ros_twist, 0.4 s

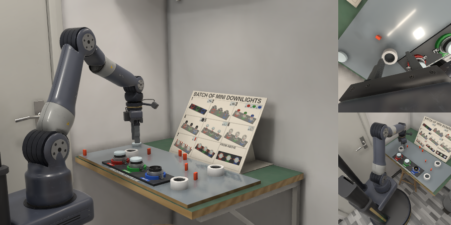R 515 44 94, -1 -1 -100, -61 -79 1, 62. Base. Camera -649 -1051 453, 78 61 -16, 61 -79 -3

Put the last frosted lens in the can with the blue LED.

twist: {linear: {x: 0.183, y: 0.168, z: -0.002}, angular: {x: 0.00, y: -0.01, z: 0.49}}
gripper: {position: 0.062}
cmd_vel: {linear: {x: 0.000, y: 0.000}, angular: {z: 0.000}}
